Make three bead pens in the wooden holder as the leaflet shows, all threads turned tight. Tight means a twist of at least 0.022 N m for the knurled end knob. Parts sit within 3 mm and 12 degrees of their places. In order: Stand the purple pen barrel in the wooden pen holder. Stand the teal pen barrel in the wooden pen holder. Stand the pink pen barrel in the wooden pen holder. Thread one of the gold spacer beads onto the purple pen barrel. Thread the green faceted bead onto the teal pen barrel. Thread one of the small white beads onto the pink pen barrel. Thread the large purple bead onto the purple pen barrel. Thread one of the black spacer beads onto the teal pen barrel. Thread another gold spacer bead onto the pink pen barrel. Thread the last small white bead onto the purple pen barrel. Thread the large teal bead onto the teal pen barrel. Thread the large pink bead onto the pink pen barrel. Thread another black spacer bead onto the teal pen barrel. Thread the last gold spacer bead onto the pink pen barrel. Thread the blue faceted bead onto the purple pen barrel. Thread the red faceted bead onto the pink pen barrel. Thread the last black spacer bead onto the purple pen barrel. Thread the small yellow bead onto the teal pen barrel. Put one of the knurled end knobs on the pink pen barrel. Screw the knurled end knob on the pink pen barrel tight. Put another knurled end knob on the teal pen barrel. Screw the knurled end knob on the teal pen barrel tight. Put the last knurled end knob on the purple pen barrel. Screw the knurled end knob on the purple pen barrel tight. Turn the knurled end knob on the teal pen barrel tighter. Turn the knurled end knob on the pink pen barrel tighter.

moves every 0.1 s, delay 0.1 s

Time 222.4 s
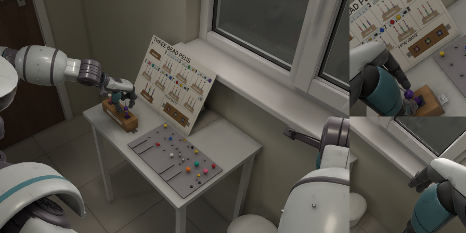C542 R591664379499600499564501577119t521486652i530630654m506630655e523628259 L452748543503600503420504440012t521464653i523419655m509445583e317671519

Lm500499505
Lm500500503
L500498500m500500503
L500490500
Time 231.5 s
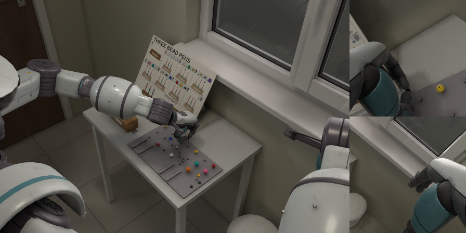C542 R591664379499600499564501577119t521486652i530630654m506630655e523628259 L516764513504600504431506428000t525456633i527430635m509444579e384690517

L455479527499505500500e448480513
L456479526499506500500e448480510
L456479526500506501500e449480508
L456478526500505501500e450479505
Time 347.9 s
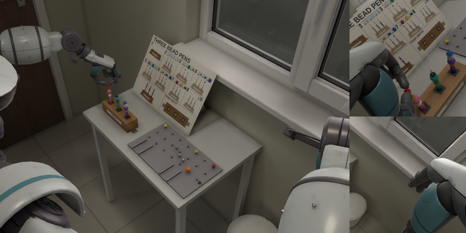C542 R591664379499600499564501577119t521486652i530630654m506630655e523628259 L431738568504600493404502473000t525458634i527428635m509446585e306669515

hold
L500502500
L500502500
L500504500
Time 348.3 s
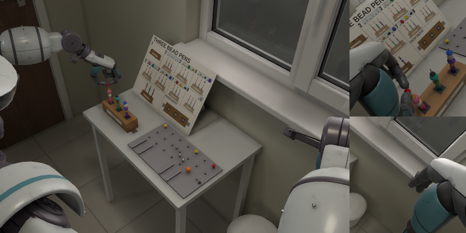C542 R591664379499600499564501577119t521486652i530630654m506630655e523628259 L431739569504600493404502473000t525458634i527428635m509446585e306670515

L500504500
hold
hold
hold
L500504500
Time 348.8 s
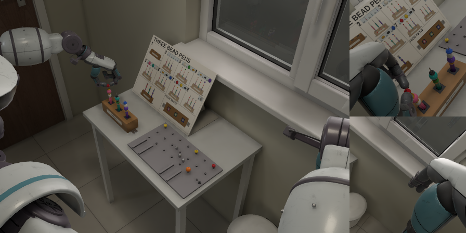C542 R591664379499600499564501577119t521486652i530630654m506630655e523628259 L431740569504600493404502473000t525458634i527428635m509446585e306670515

L500508500
L500508500t500499500i500501500
Lt500501500i500499500
hold
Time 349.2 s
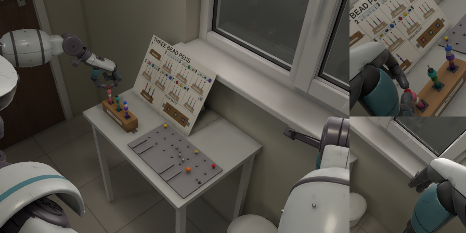C542 R591664379499600499564501577119t521486652i530630654m506630655e523628259 L431742569504600493404502473000t525458634i527428636m509446585e306671515

Lt500502500i500498500
Lt500504500i499495500m500500503
Lt500505500i499494500m500500506
Lm500500506
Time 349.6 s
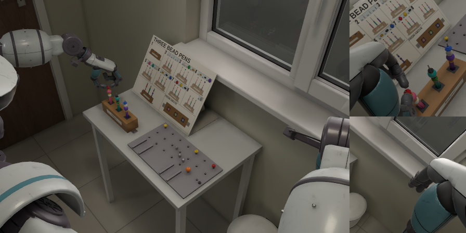C542 R591664379499600499564501577119t521486652i530630654m506630655e523628259 L431742569504600493404502473005t525460634i526424635m509446586e306671515

Lm500500505
Li500499500
hold
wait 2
L501488500t500498500i500502500
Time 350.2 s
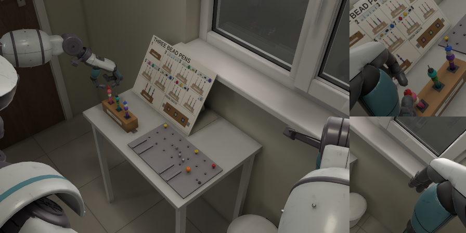C542 R591664379499600499564501577119t521486652i530630654m506630655e523628259 L431742569504600493404502473010t524464634i526420636m509446592e306671515

L504477497t500497499i500502499
L516478483501500500500t500498500i500501500
L529489468t500498499i500502499e509496505
L538498458t500497499i501503499m500500497e515499507
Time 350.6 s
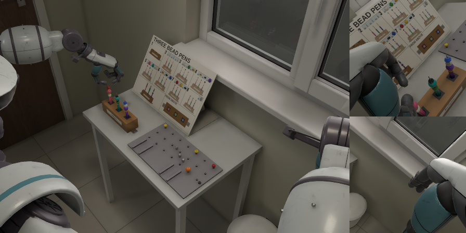C542 R590664379499600499564501577119t521486652i530630654m506630655e523628259 L435735564504600494404502473007t524461633i526422635m509446592e306669515

L540500458501500500500t500496498i501504498m500501496e519501508
L540502457t500501501i500499501m500500501
L539501458501500500500
L539502457
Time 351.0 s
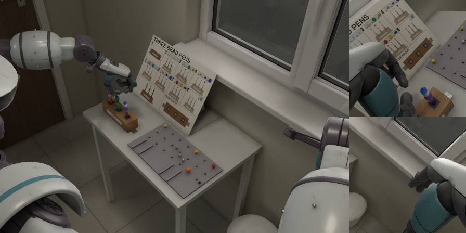C542 R591664379499600499564502577119t521486652i530630654m506630655e523628259 L451736547504600495404502473004t524459633i527424635m509447591e313670518

L539504457501500499500t500501500e528508508
L538508457e530509507
L538510458501501500500e532511507
L538514459501501500500e535514506
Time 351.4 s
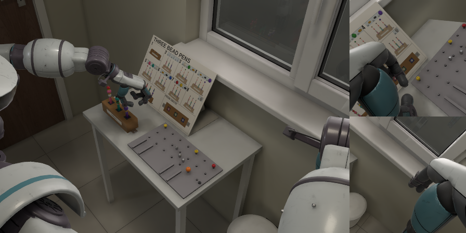C542 R591664379499600499564501577119t521486652i530630654m506630655e523628259 L467738530504600496404503473006t524461633i526422636m509446593e324673521

L538516459e537517504
L537516459501500499500e538518502
L537518459502500499500e539519501
L537519459
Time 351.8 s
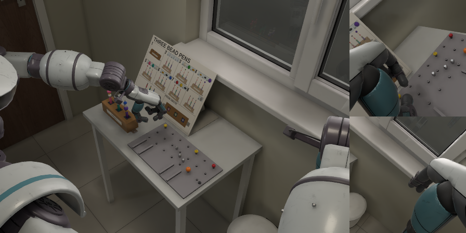C542 R591664379499600499564501577119t521486652i530630654m506630655e523628259 L481743515504600497404503474006t524461633i526422636m509446593e339680523

L537518459
L537517459501500500500
L537518460e544520493
L537518460502500499500e545519491
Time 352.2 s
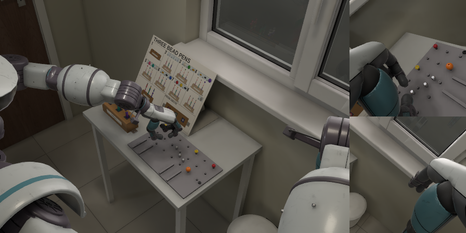C542 R591664379499600499564502577119t521486652i530630654m506630655e523628259 L498751497504600498404504474006t524461633i526422636m509446593e357689521

L537518459e545519489
L537517459e545521486
L537517460501500500500e545520483
L536518459502500500500e545520481
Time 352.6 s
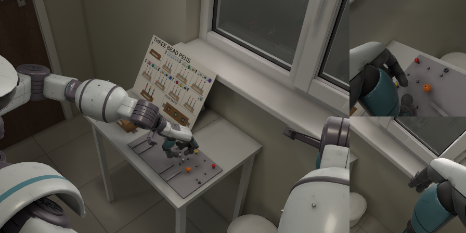C542 R591664379499600499564502577119t521486652i530630654m506630655e523628259 L513759480505600500404505473006t524461633i526422636m509446593e375696517

L535517461502500499500e543518480
L529514468e535515482
L522510477e525510486
L511506487
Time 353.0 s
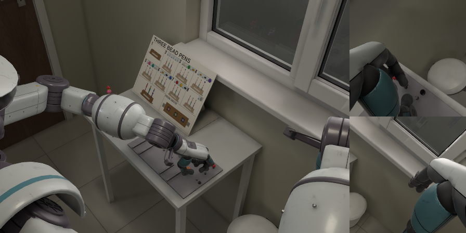C542 R591664379499600499564502577119t521486652i530630654m506630655e523628259 L526765466505600501404505473006t524461633i526422636m509446593e393703509

hold
hold
hold
L501507500
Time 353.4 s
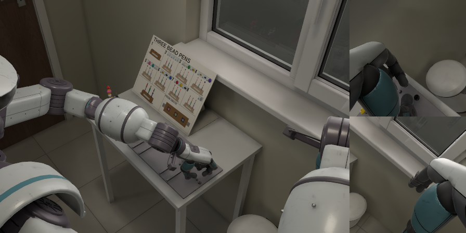C542 R591664379499600499564501577119t521486652i530630654m506630655e523628259 L528766464505600501404505473006t524461633i526422636m509446593e396705507

L502513499
L502517499
L501515499
L500515499
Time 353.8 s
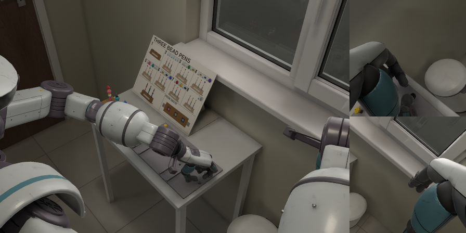C542 R591664379499600499564501577119t521486652i530630654m506630655e523628259 L528770463505600501404505474006t524461633i526422636m509446593e396707506

L500513500
L500508500
hold
hold
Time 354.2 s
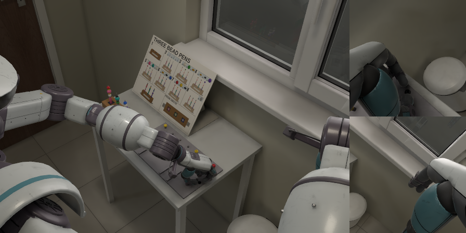C542 R591664379499600499564501577119t521486652i530630654m506630655e523628259 L528775463505600501404505474006t524461633i526422636m509446593e396710504

hold
Lt500496500i500504500
Lt500495500i501505500
Li501505500
Lt500497500i501505500
Lt500497500i500505500
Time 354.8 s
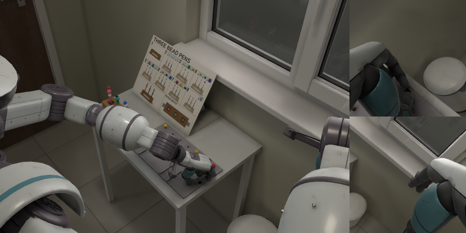C542 R591664379499600499564501577119t521486652i530630654m506630655e523628259 L528775463505600501404506474000t524457633i527427636m509446593e396710504

Li500505500
Lt500501499i500501499
L500501500t500499499i500503498m500500499
Lt500497498i501504497m500501496
